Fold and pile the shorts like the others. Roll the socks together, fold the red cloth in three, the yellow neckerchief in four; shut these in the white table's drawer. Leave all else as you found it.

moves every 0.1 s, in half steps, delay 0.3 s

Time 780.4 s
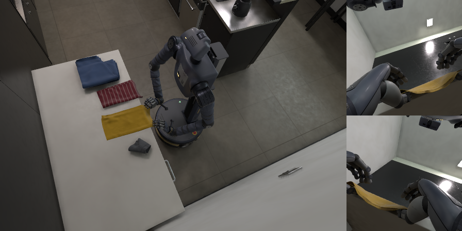C564 R494867435434488426512401505026t515528624i521568625m504570625r488566622l472568609e503844525 L507867404401488503488599495025t515471623i521432625m504430625r488434622l472432609e611848404

R502498501501500494500t500499500i500501500m500500501 L500498500503500495500t500497499i500503499m500501499r500504500l500504500
Rt500505499i500498500m500498500l500498500 L500498500500500496500t501484495i500510497m500505498r500505500l500505500
R500500500502500496500t499493504i500501502m500498501r500498500l500497500 L500498500502500496500t500496499i500503499m500502499r500505500l500505500
R498498499502500496500t499497502m500495500r500497500l500497500 L500500500502500496500t501490497i500506498m500504499
R500498500502500496500t499498502i500498501r500496500l500497500 L500498500502500496500t499506503i500499502m500501501
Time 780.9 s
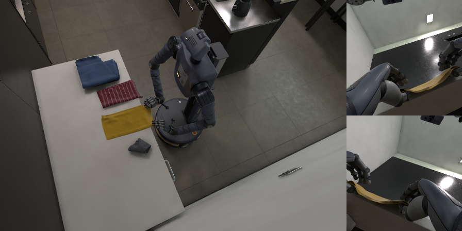C564 R494867435433493426507400503012t516537622i521562624m504566625r488563622l472565609e503843527 L507867404400493503493600497017t515468624i521437625m504435625r488437622l472435609e614847404

R500498500t500503500i500495500m500495500r500496500l500496500 Lt499503502m500503501r500502500l500502500
R500498500501500498500i500495500m500495500r500496500l500496500 L500500500501500498500i500500501r500503500l500503500
R498498499502500496500t500504500i500494500m500495500r500494500l500494500 L498500499501500498500t500498501i500505500m500504500r500505500l500505500
Rt500503500i500495500m500495500r500494500l500494500 L498498499501500498500m500505500r500505500l500505500
Rt500503500i500494500m500495500r500494500l501494500 Lt500496500i500505500r500505500l500505500
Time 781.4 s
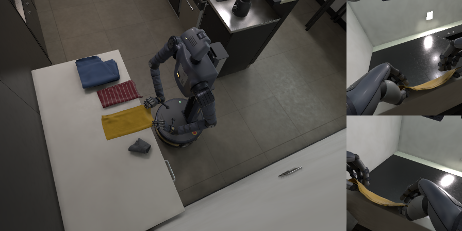C564 R493867435433495426505400502010t515535624i521560626m504560625r488559622l472561609e503843528 L507867404400496503495600498009t515464623i521441625m504438625r488442622l472440609e615847404

Rt500504500i500494499m500495500r500494500l501494500 Lt500495500i500505500m500505500r500506500l500506500
Ri500493499m500495500r500495499 Li500505500m500505500r500506500l500506500
Rt500506499i500494498m500494499l500497500 Lt500495500i500506499m500505500
Rt500508497i499495498m500497498 Lt500492499i500507498m500505500
Rt502526489i498486494m500492495 Lt500496499m500506499
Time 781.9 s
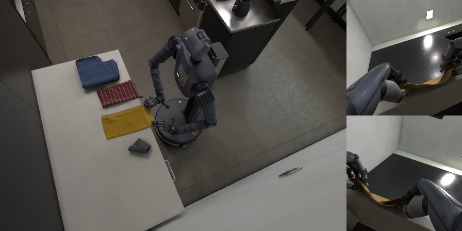C564 R493867435433497426503400501000t515538625i521553626m504553626r488549622l472551610e503843529 L507867404400497503497600499000t515461625i521446626m504445625r488450622l472448609e615847404

Rt505540479i497477489m501488493 Lt501485495i499509497m500504498
Rt506545473i497473486m501486492 Lt503468486i498518492m501509495
Lt506454474i496526487m502512492
Rt506544473i497473486 Lt507453471i497528485m502513492
hold
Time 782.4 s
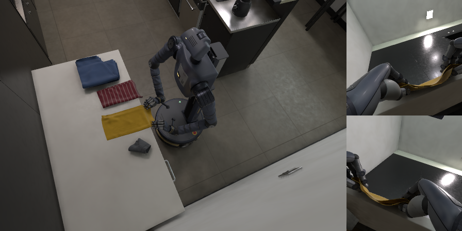C564 R493867435433497426503400501000t515539625i521553626m504552626r488547621l472549610e503843529 L507867404400497503497600499000t515462626i521448626m503448626r488453622l472451609e615847404

hold
Lt506454472i496528485
hold
hold
R500490500502500496500 L500492500502500496500
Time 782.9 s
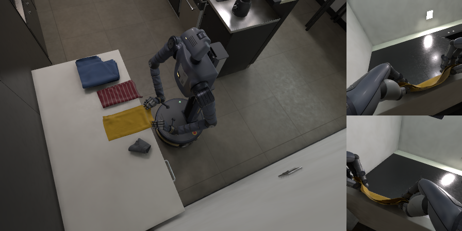C564 R493867435433497426503400501000t516541624i521553626m509552626r488547621l472549610e503843529 L507867404400497503497600499000t516460625i522447626m501449625r488453622l472451609e615847404

R500480500503500493500 L501480498503500493500
R499470502505500489500 L502470496505500489500
R497462501505498485500 L500462496505500485500
R492450498507500481500 L494450495507500481500
R488444497509500477500 L490442493510500478500
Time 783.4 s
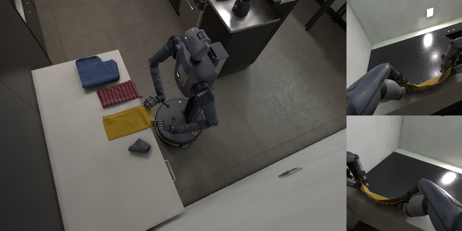C564 R493863435433502426498400499000t516541624i521553626m509552626r488547621l472549610e501841532 L506863404400501503501600501000t516459625i522447627m501449625r488453622l472451609e619845403

R485440495509500476500 L486440491512500475500
R481440493509500476500 L484442492510500474500
R477442491512500475500 L476444491510498474500
R470444488513500473500e473474518 L470446488511498472500
R466448488511500472500e471474510 L465448485511500472500
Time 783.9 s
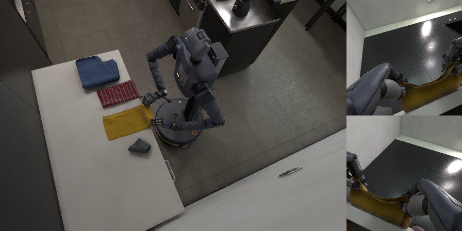C564 R490851434435520427480402492000t516541624i521553626m509552626r488547621l472549610e497837540 L504851402402520505520598508000t516459625i522447627m501449625r488453622l472451609e628840402

R462452486511500472500 L463452485513500473500
R459456483511500472500 L459454483514500471500
R457458484512500470500 L457458484512500470500
R452460484513500468500 L453462482513500468500
R449464482513500468500e458464486 L449466482513500468500
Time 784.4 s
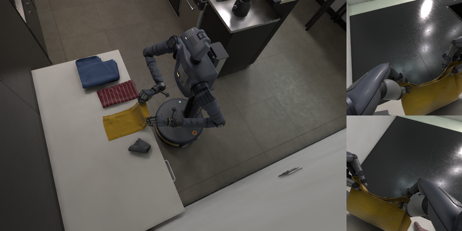C564 R482838431443543430456412481000t516541624i521554626m509553626r488547621l472549610e491830544 L495838399410543508543588519000t516459625i522446627m501449625r488453622l472451609e629839401

R448472479515500469500e454460480 L448472479513498468500
R446480479515500469500e457460479 L446480479513498468500
R444486478513500468500e461460479 L444486478513500468500
R443490479512500470500e465458481 L444492478513500468500
R441492479512500470500e466456479 L442494477512500470500
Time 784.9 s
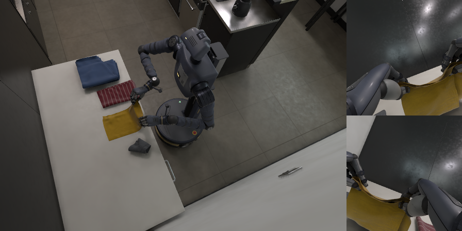C564 R469829426459565437434430471000t516541624i521554627m509553626r488547621l472549610e481822542 L483829394425565514566570529000t516458625i522446627m501449625r488453622l472451609e610848399

R442494477512500470500e467458477 L442496477511500472500
R441496479513502473500e470460475 L442498477511500472500
R443500479512500475500e474462476 L444500478511500472500
R445506480510500474500e478466476 L446506479510500474500
R446514479509500476500e482472473 L446514479509500476500
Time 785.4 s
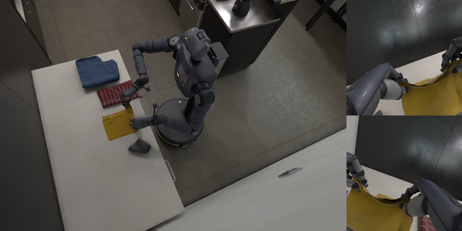C564 R455828421479581445418454465000t516542624i521554627m509553627r488547621l472549610e471811536 L468828388445580523582546535000t516458625i522446627m501449625r488453622l472451609e581850389

R446522479509500477500 L446522479509500477500
R448528479510500478500 L448528479509500477500i496530485
R449530482510500478500 L450530480509500477500
R452532484510500478500 L451530481510498480500e450468478
R454534485509502477500 L455534483510498480500e459466469
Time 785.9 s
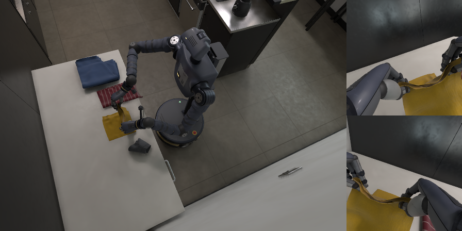C564 R441832415498588453411477461000t516542624i521554627m509553627r488547621l472549610e466803529 L454832383465588531590522538000t516458625i522446627m501450625r488453622l472451609e559844382

R457538484508502479500 L458540482508500479500
R459540483510500480500 L460542481509500477500
R460544485510500478500 L463544485509500477500
R464548487511500477500 L464546487509500476500e456462490
R466548488512500475500 L468548489509500476500e456454481
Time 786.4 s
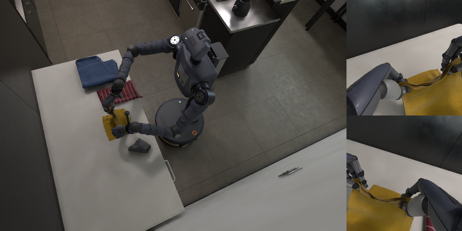C564 R429842411516590460408499461000t516542624i521554627m509554627r488547621l472549610e464800519 L443842378483591539592501539000t516458625i522446627m502450625r488453622l472451609e546835377

R472542489511500477500 L473544487511498477500e461452479
R477536491510502480500 L481538489510498480500e465456485
R485528495508502484500 L486528491506500483500e469464494
R490518497505500489500 L491518496503500488500e476474504
R496510500503500495500 L496510500e487490505
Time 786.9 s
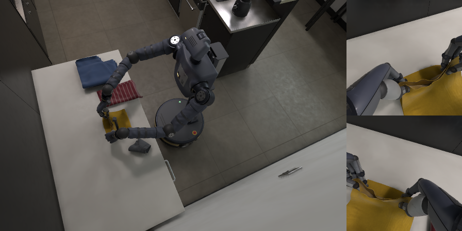C564 R421855407538588470411525462000t516542624i521554627m509554627r488547621l472549610e465799501 L434855375504587548589475538000t516457625i522446627m502450625r488453622l472451609e532822373

hold
hold
L500498500500500500500
R500500500
L500500500
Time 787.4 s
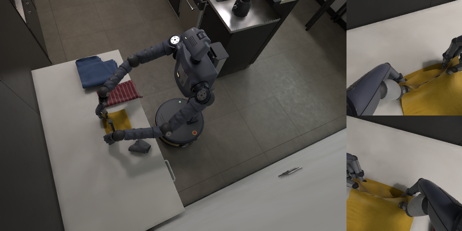C564 R419857407543586472413531462000t516542624i521555627m509554627r488547621l472549610e466799496 L433857375509586550588469537000t516457625i522446627m502450625r488453622l472451609e529819374

hold
hold
R500500500501500498500 L500500500499500497500
R499500502504500497500 L499500497500500496500
R497500501506498496500 L499500497499502493500
R497502501509498495500 L499502497498502490500
